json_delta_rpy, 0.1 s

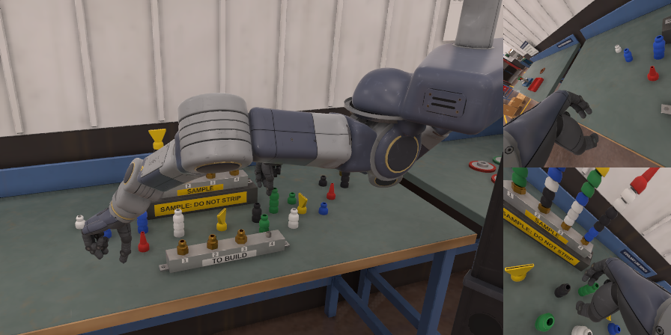R 548 -59 970, 2 -4 -100, 87 -50 4, 38, tips 15 20 124, 24 74 126, 6 73 125, -10 40 64, -21 39 59. L 538 461 993, 0 0 -100, -94 -34 0, 38, tips 15 -20 124, 23 -74 125, 6 -73 125, -10 -40 66, -21 -39 60. Base. Camera -221 866 1555, 61 -68 -40, -74 -67 2

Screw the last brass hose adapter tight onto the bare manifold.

{"right": {"position": {"x": 6.7, "y": -27.3, "z": 0.2}, "rotation": {"roll": -0.1, "pitch": -0.2, "yaw": 0.5}}}
